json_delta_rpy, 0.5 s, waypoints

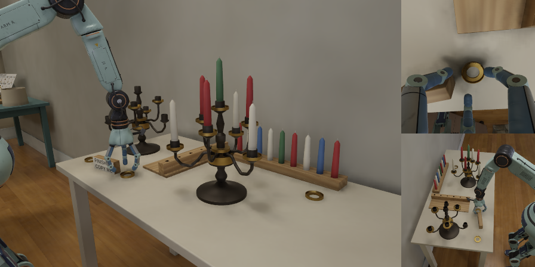R 432 -125 759, 0 0 -100, -56 -83 0, 67, tips 0 -41 147, 36 21 147, -36 20 146. Base. Camera -96 -1118 1172, 66 70 -26, 72 -69 -3

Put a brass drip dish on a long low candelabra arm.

{"arm": {"position": {"x": 3.0, "y": -11.2, "z": -13.2}, "rotation": {"roll": 0.0, "pitch": -0.1, "yaw": 0.0}, "thumb": {"thumb_x": 0.0, "thumb_y": -0.2, "thumb_z": 0.0}, "index": {"index_x": 0.3, "index_y": 0.1, "index_z": 0.0}, "middle": {"middle_x": -0.3, "middle_y": 0.1, "middle_z": 0.0}}}
